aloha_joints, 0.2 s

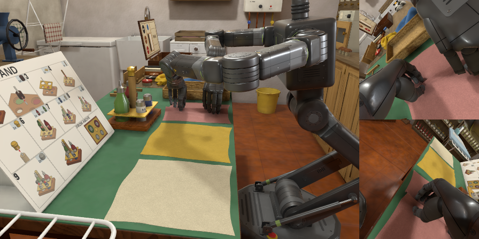R joints 95 10 -97 106 79 -47 10, 346 149 14, 0 1 -100, 0 100 1, 19, tips 16 33 123, 21 65 125, 4 69 125, -12 65 122, -28 67 109. L joints 89 48 -87 95 112 -61 -52, 489 143 13, 0 0 -100, 1 100 0, 9, tips 16 -37 122, 21 -60 124, 4 -63 124, -12 -60 122, -28 -62 109. Torso joints 194. Base. Camera 332 1235 385, 14 -92 -36, -99 -15 0
[1.552, 0.839, -1.519, 1.655, 1.951, -1.063, -0.908, 0.09, 0.016, -0.037, 0.122, 0.021, -0.060, 0.124, 0.004, -0.063, 0.124, -0.012, -0.060, 0.122, -0.028, -0.062, 0.109, 1.653, 0.168, -1.692, 1.853, 1.370, -0.815, 0.167, 0.20, 0.016, 0.033, 0.123, 0.021, 0.065, 0.125, 0.004, 0.069, 0.125, -0.012, 0.065, 0.122, -0.028, 0.067, 0.109, 0.194, 0.000, 0.000, 0.000]

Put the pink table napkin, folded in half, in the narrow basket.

[1.548, 0.837, -1.522, 1.651, 1.946, -1.062, -0.909, 0.23, 0.015, -0.027, 0.124, 0.021, -0.067, 0.126, 0.004, -0.067, 0.125, -0.012, -0.066, 0.122, -0.028, -0.068, 0.109, 1.650, 0.166, -1.697, 1.850, 1.367, -0.816, 0.166, 0.26, 0.015, 0.027, 0.124, 0.021, 0.067, 0.125, 0.004, 0.068, 0.125, -0.012, 0.067, 0.122, -0.028, 0.069, 0.109, 0.194, 0.000, 0.000, 0.000]
